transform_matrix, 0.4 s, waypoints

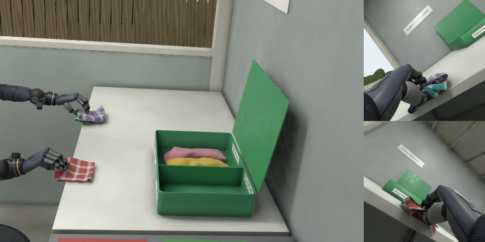R 426 -219 29, 91 -9 -41, 40 -3 91, 3, tips 15 35 125, 21 54 126, 4 51 126, -13 50 122, -28 55 109. L 490 263 35, 70 -6 -71, -70 7 -71, 16, tips 15 -28 125, 21 -59 126, 4 -60 125, -13 -60 122, -28 -65 109. Base. Camera 515 -1658 832, 20 90 -39, 98 -19 8
right matrix: 0.094 0.404 0.910 0.426 0.996 -0.034 -0.087 -0.219 -0.004 0.914 -0.406 0.029; gripper: 0.003; thumb: 0.015 0.035 0.125; index: 0.021 0.054 0.126; middle: 0.004 0.051 0.126; ring: -0.013 0.050 0.122; little: -0.028 0.055 0.109
left matrix: -0.096 -0.705 0.703 0.490 -0.995 0.072 -0.064 0.263 -0.005 -0.706 -0.708 0.035; gripper: 0.016; thumb: 0.015 -0.028 0.125; index: 0.021 -0.059 0.126; middle: 0.004 -0.060 0.125; ring: -0.013 -0.060 0.122; little: -0.028 -0.065 0.109
base: 0.000 0.000 0.000

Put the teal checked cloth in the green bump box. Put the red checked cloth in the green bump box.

right matrix: 0.094 0.404 0.910 0.426 0.996 -0.034 -0.087 -0.219 -0.004 0.914 -0.406 0.027; gripper: 0.000; thumb: 0.016 0.050 0.120; index: 0.021 0.044 0.123; middle: 0.004 0.044 0.124; ring: -0.013 0.048 0.121; little: -0.028 0.050 0.109
left matrix: -0.096 -0.704 0.703 0.488 -0.995 0.072 -0.064 0.264 -0.006 -0.706 -0.708 0.031; gripper: 0.000; thumb: 0.015 -0.038 0.124; index: 0.021 -0.048 0.125; middle: 0.004 -0.052 0.126; ring: -0.013 -0.052 0.122; little: -0.028 -0.056 0.109
base: 0.000 0.000 -0.001
